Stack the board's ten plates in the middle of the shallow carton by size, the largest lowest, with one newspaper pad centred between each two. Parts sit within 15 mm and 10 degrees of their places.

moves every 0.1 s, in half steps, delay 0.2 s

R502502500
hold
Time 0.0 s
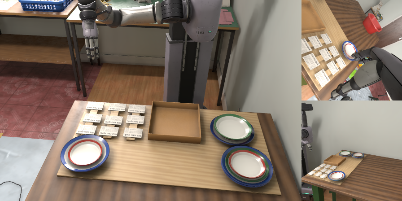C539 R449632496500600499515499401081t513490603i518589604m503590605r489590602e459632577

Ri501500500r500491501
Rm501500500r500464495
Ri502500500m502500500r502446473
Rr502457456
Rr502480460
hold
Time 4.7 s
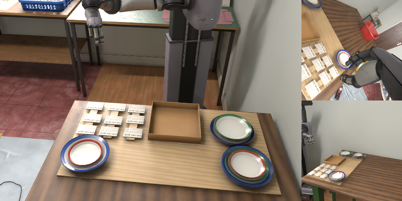C539 R457618486499600496521496402020t512523604i520555605m505556605r491534555e459614573

R635554388486476501500
R651566393485474499500
R659578406485474497500
R662590424487474494500
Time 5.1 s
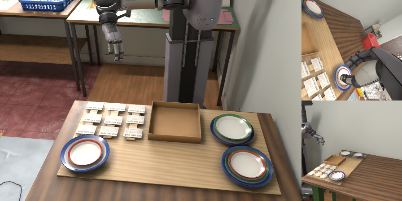C539 R476625467498599489533490406020t512523604i520556605m505556605r491534555e459609564

R660602445489474494500
R650610467490474492500
R634616488494476489500
R609616507496480489500e539416439
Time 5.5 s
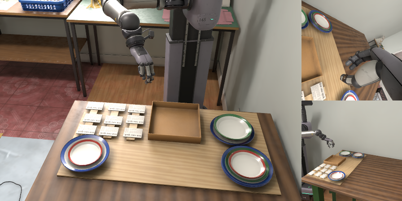C539 R502639454503598483546483413020t512523604i520556605m505556605r491534555e462604552

R582614525498484488500e546394442
R550608537496490491500e553380445
R512610551497496493500e560382450
R477598559497500494500e556404461
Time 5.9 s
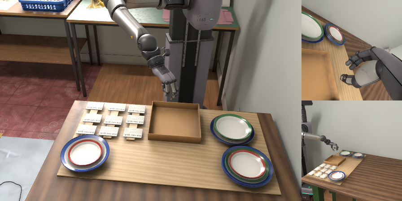C539 R523656454512598482556478420020t512523604i520556605m505556605r491534555e466599542

R461574561499502494500e551426468
R451550554499504494500e546442475
R444530547497506496500e548446476
R439514542495506497500e544452483
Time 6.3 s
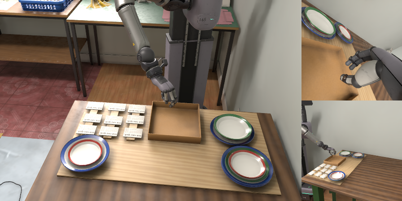C539 R520671463516597480555475421020t512523604i520556605m505556605r491534555e475582535

R438502538496506499500e542456486
R441494532494506499500e537462491
R448488526494506501500e533468492
R457486521494506501500e526474495
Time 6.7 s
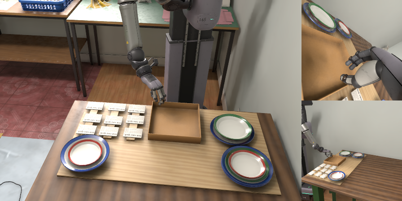C539 R510673470517596477552472419020t512523604i520556605m505556605r491534555e482574532

R466486515e520480496
R478490510e514488497
Re508494498
hold
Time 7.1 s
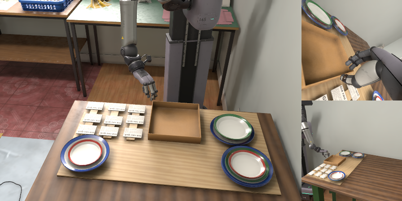C539 R503671473516595474550469419020t512523604i520556605m505556605r491534555e487569530

hold
hold
B507499500
B521496500
B537494501
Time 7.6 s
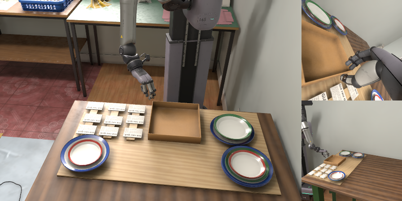C539 R502670474516595474549469419020t512523604i520556605m505556605r491534555e488568530

B547492501
R501506494500500500500 B548492501
B540493500
R501500504 B525496500
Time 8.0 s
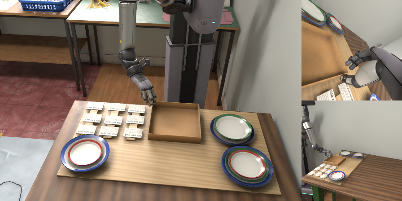C539 R502670460516595474550469419020t512523604i520556605m505556605r491534555e488568517

hold
hold
hold
hold
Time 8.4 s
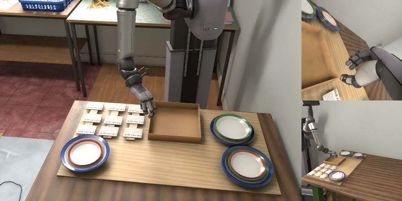C539 R502671447516595474550469419020t512523604i520556605m505556605r491534555e488568505

hold
hold
hold
R525496491t500502500m500499500
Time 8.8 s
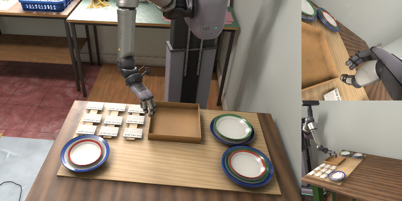C539 R502670448516595474550469419020t512523604i520556605m505556605r491534555e488568505

R551492480t501508498i499498499m500496498r500500499
R585490465t500502500i500498500m500498500r501500500
R609492454t501507499i499497500m500497499r500500499
R624498447t501513496i499494499m500494498r500500498
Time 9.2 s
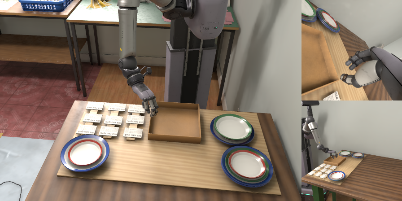C539 R505669447516595474550469419017t512525604i520555605m505555605r491534555e489568505

R632502446t500498501i500500501m500500501r500500501
R632506446m500502501
R632510446i501503501
R632514446
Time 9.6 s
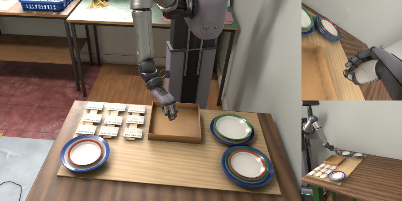C539 R523668439516595474550469419003t513534602i519551604m505550604r492534554e498567498

R632518446t500498500
R632520446
R632522446
R632524446
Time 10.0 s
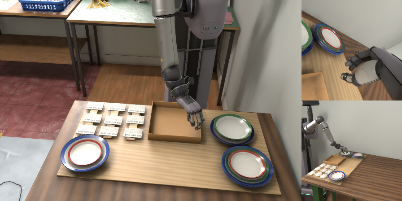C539 R545670429516595474550470419015t513526605i520554605m505553605r492534556e514570490

R627524449
R610520456
R585516467
R551510482
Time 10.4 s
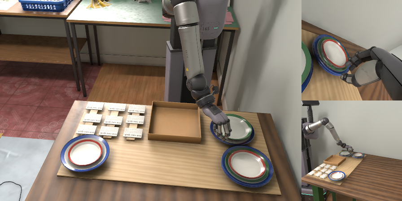C539 R567674420516595474550470419016t513525605i520554605m505553605r492534556e531577485

R525506491
hold
hold
hold
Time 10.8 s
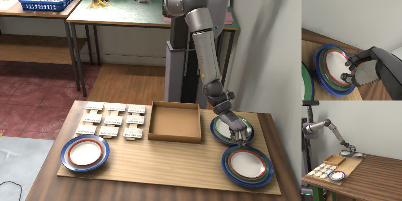C539 R578676416516595474550470419016t513525605i520554605m505553605r492534556e539581484

hold
hold
R498500502
hold
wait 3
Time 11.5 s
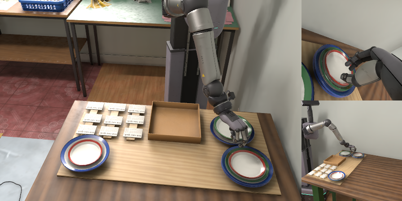C539 R578676416516595474550469419016t513525605i520554605m505553605r492534556e539581484

R495526497
R494546491
R496556489
R502546487
R506532489
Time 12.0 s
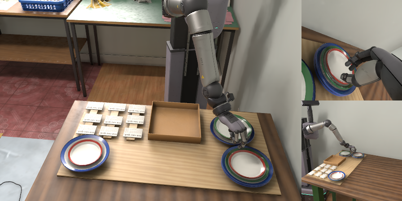C539 R578679415516595474550469419016t513525605i520554605m505553605r492534556e539584483

R510524488
R511520486
R511518484t500505500i500495500m500496500
R511518484t500501500m500495500
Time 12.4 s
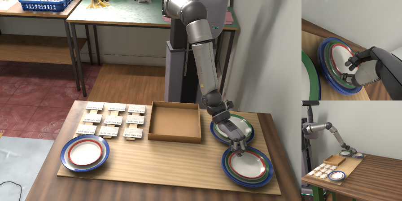C539 R578685413516595474550469419016t513525605i520554605m505553605r492534556e540590481

R511516484i500494500
R508512488t500499500i500494500m500495500
Ri500494500m500495500
Ri500494500m500495500
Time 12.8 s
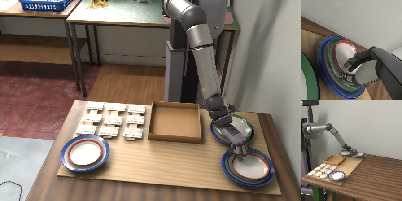C539 R580687410516595474550470419010t513526605i520549606m505549605r492534556e540595480

Rt500502500i499497500m500499500
Rt501507499i499498499m500499499r500500499
Rt501514496i498496497m500497497r500500497
Rt502519493i498493496m499494496
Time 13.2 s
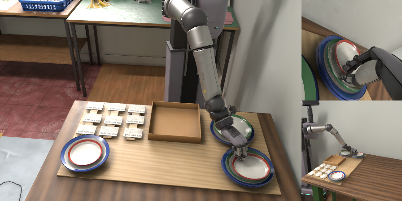C539 R580688409516595474550469419006t512525605i520543606m505544605r492534556e540596480

Ri498493496
Rt502517494i498492497m499493497r500500498
Rr500500498
Rr500500498
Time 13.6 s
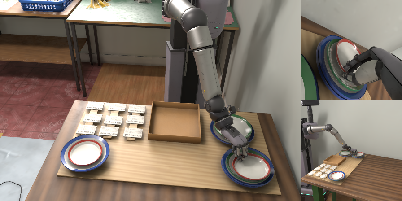C539 R580688409516595474550469419001t512529604i519542604m505544604r492534553e540596480

Rr500500498
R500498500493500495500
R500492502479500488500m500493496r500500498
R500484502468500480500
R500476500461500475500
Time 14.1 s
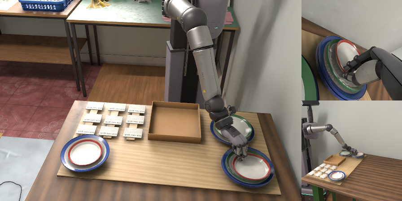C539 R580687409517594472549467420000t512529604i519541605m504543604r492534550e540596480

R502468498458500473500r500501499
R503462493458502473500
R503454495461502475500
R500448502466500480500t502514494r500501499
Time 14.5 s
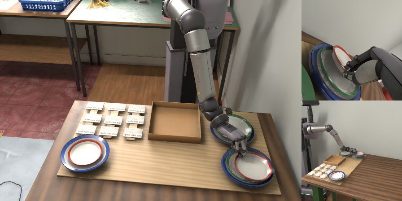C539 R581682409530582452543443430000t512531604i519541605m504542604r492534548e539597480

R487448509475496485500
R467454510484490491500t501512495i498490496m500492496
R439466512493486495500
R411474515498482498500
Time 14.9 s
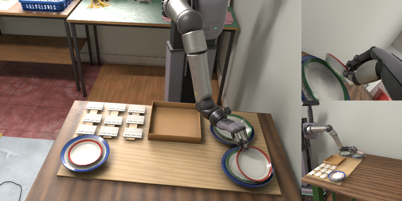C539 R580673408538569438536427442000t513533603i519543605m504544604r492535547e537597479

R387482518500482500500
R376488520500482500500
R374496520500482500500
R374502522500480500500
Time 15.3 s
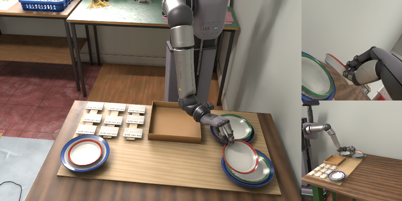C539 R565669411545567441541426447000t512532603i519543606m504543605r492535547e528592480

R374506522500482500500
R374508520500482500500
R376512522500486500500
R376516522i498489495m501491495r499501499
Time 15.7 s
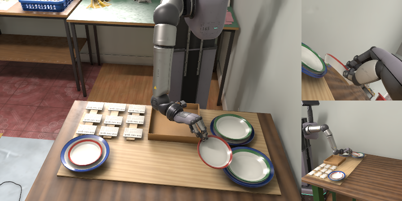C539 R544669414551567446546426452000t512532603i519543606m504543605r492535547e516592481

R378522522t500511497
R378528522
R392530519
R412530517t501513495i496493496m497491494
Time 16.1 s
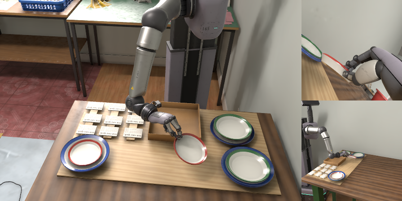C539 R524671418554567449549426454000t512531603i521541605m507543605r491536547e507596482

R441522511
R469514508
hold
Rt502511496i499491496
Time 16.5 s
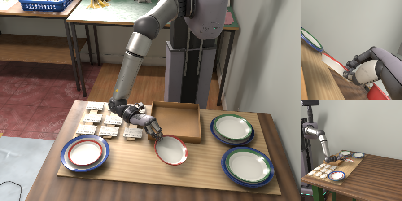C539 R509676420554567449549426454000t512532603i518542605m507543605r491536546e499604484

hold
hold
hold
R502500500m497490493
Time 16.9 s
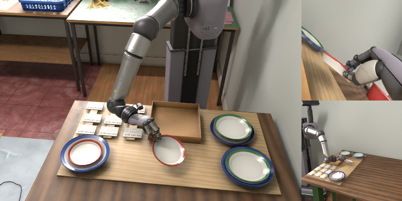C539 R508676421554567449549426454000t512532603i520541605m507543605r491536546e499605485

R504500499
hold
hold
hold
